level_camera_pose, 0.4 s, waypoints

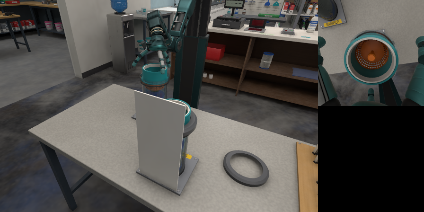R -15 346 877, -8 98 -18, -32 14 94, 148, tips 0 -108 136, 94 54 138, -94 54 138. Base. Camera 620, 1 54 84, 100 -1 0
R496587469492598482468514594148t500500500i500500500m500500500 B500500500

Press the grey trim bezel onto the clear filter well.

R497576469490597479468517593148t500506504i495497502m505497502
